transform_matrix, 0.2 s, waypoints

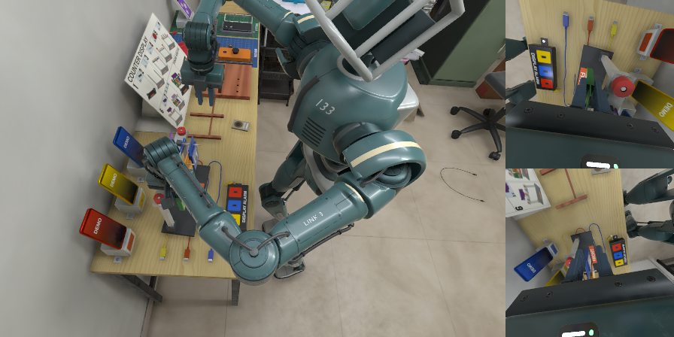R 359 -188 288, -1 1 -100, -94 34 1, 23. L 485 61 182, -1 0 -100, 94 -34 -1, 13. Base. Camera 409 456 906, -18 -51 -84, -97 24 6
right matrix: -0.344 -0.939 -0.009 0.359 -0.939 0.344 0.008 -0.188 -0.004 0.012 -1.000 0.288; gripper: 0.023
left matrix: 0.341 0.940 -0.006 0.485 0.940 -0.341 -0.001 0.061 -0.003 -0.005 -1.000 0.182; gripper: 0.013
base: 0.000 0.000 0.000

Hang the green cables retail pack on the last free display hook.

right matrix: -0.344 -0.939 -0.011 0.360 -0.939 0.343 0.007 -0.188 -0.003 0.013 -1.000 0.288
left matrix: 0.341 0.940 -0.006 0.485 0.940 -0.341 -0.002 0.061 -0.004 -0.005 -1.000 0.183; gripper: 0.023
